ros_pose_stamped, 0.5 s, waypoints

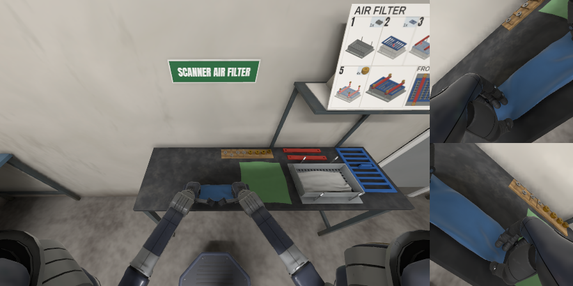R 414 -102 29, -1 3 -100, 100 7 0, 27, tips 15 25 124, 21 66 127, 4 68 126, -14 68 123, -29 70 111. L 414 90 30, 0 -3 -100, -100 7 0, 25, tips 15 -26 124, 21 -66 127, 4 -67 126, -14 -68 124, -29 -70 111. Base. Head 0 49. Camera 110 0 789, 66 0 -75, 0 -100 0
right_pose: {position: {x: 0.4139, y: -0.1020, z: 0.0295}, orientation: {x: -0.682, y: -0.731, z: -0.010, w: 0.014}}
right_gripper: {position: 0.0268}
right_thumb: {thumb_x: 0.0151, thumb_y: 0.0254, thumb_z: 0.1245}
right_index: {index_x: 0.0213, index_y: 0.0664, index_z: 0.1271}
right_middle: {middle_x: 0.0039, middle_y: 0.0680, middle_z: 0.1260}
right_ring: {ring_x: -0.0137, ring_y: 0.0684, ring_z: 0.1234}
right_little: {little_x: -0.0294, little_y: 0.0700, little_z: 0.1109}
left_pose: {position: {x: 0.4140, y: 0.0898, z: 0.0297}, orientation: {x: 0.682, y: -0.731, z: 0.011, w: 0.012}}
left_gripper: {position: 0.0255}
left_thumb: {thumb_x: 0.0155, thumb_y: -0.0257, thumb_z: 0.1243}
left_index: {index_x: 0.0211, index_y: -0.0655, index_z: 0.1272}
left_middle: {middle_x: 0.0038, middle_y: -0.0668, middle_z: 0.1256}
left_ring: {ring_x: -0.0137, ring_y: -0.0681, ring_z: 0.1236}
left_little: {little_x: -0.0294, little_y: -0.0698, little_z: 0.1106}
base: {forward: 0.0000, left: 0.0000, turn_left: 0.000}
head: {pan: 0.001, tilt: 0.850}

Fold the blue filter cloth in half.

right_pose: {position: {x: 0.4138, y: -0.1012, z: 0.0345}, orientation: {x: -0.679, y: -0.734, z: -0.010, w: 0.014}}
right_gripper: {position: 0.0450}
right_thumb: {thumb_x: 0.0148, thumb_y: 0.0161, thumb_z: 0.1248}
right_index: {index_x: 0.0209, index_y: 0.0764, index_z: 0.1259}
right_middle: {middle_x: 0.0039, middle_y: 0.0770, middle_z: 0.1250}
right_ring: {ring_x: -0.0126, ring_y: 0.0776, ring_z: 0.1216}
right_little: {little_x: -0.0276, little_y: 0.0796, little_z: 0.1095}
left_pose: {position: {x: 0.4139, y: 0.0900, z: 0.0340}, orientation: {x: 0.682, y: -0.731, z: 0.012, w: 0.012}}
left_gripper: {position: 0.0448}
left_thumb: {thumb_x: 0.0154, thumb_y: -0.0161, thumb_z: 0.1244}
left_index: {index_x: 0.0210, index_y: -0.0758, index_z: 0.1261}
left_middle: {middle_x: 0.0038, middle_y: -0.0768, middle_z: 0.1256}
left_ring: {ring_x: -0.0132, ring_y: -0.0772, ring_z: 0.1225}
left_little: {little_x: -0.0278, little_y: -0.0792, little_z: 0.1091}
base: {forward: 0.0000, left: 0.0006, turn_left: 0.000}
